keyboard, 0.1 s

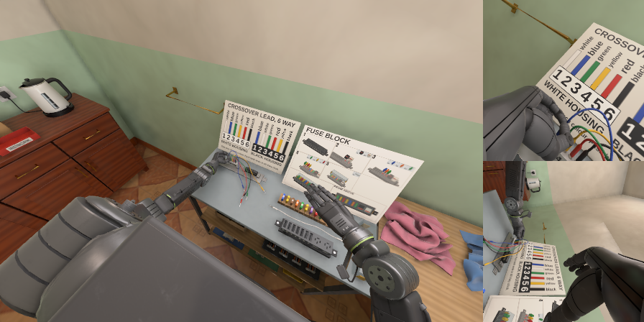R 233 456 212, 11 63 77, -70 -49 51, 81, tips 13 -10 103, 18 89 104, 3 90 105, -11 90 102, -24 88 86. L -62 639 565, 89 28 37, 39 0 -92, 0, tips 15 -34 90, 16 -44 91, 5 -38 53, -9 -36 47, -18 -35 43. Base. Head 29 50. Camera 699, 0 77 64, 100 0 0

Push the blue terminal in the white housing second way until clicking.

L> r1
